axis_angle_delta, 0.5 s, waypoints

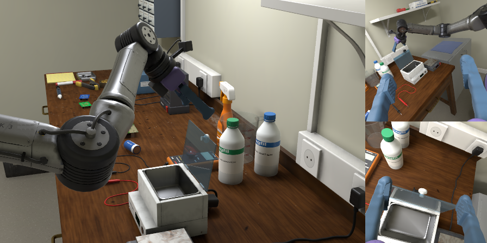R 612 -536 1097, 51 -43 -74, -63 -78 2, 100. L 376 73 1238, -3 -99 -11, -100 3 1, 100. Camera -282 -960 1418, 83 43 -34, 46 -89 0

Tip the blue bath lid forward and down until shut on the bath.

right position: 2.4 -1.0 -1.0; rotation: 0.18 -0.16 -0.97 3.7
left position: 0.0 0.0 0.0; rotation: -0.52 -0.01 -0.85 0.1
